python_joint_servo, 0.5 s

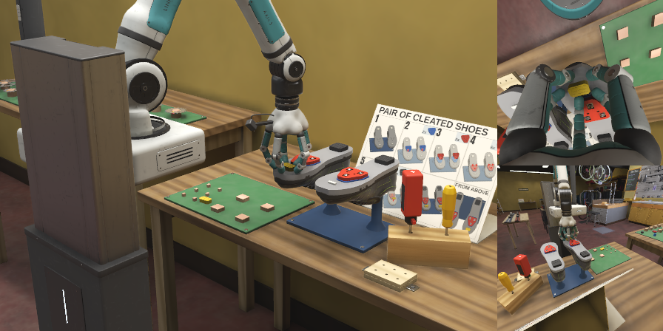R joints 15 20 130 0 30 -30, 440 -100 197, 0 0 -100, 97 26 0, 39, tips 0 -28 146, 28 -9 146, 17 24 147, -16 19 144, -34 -11 147. Torso joints 763. Base. Camera -800 -1197 809, 66 66 -35, 70 -71 -2
arm.servo_j([0.259, 0.353, 2.270, 0.002, 0.520, -0.519])
arm.gripper.move(0.039)
arm.move_thumb(0.000, -0.028, 0.146)
arm.move_index(0.028, -0.009, 0.146)
arm.move_middle(0.017, 0.024, 0.147)
arm.move_ring(-0.016, 0.019, 0.144)
arm.move_little(-0.034, -0.011, 0.147)
torso.move(0.763)
base.move(0.000, 0.000, 0.000)

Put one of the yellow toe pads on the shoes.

arm.servo_j([0.258, 0.340, 2.267, 0.002, 0.535, -0.519])
arm.gripper.move(0.053)
arm.move_thumb(0.000, -0.030, 0.146)
arm.move_index(0.030, -0.010, 0.146)
arm.move_middle(0.018, 0.025, 0.147)
arm.move_ring(-0.022, 0.033, 0.147)
arm.move_little(-0.036, -0.012, 0.147)
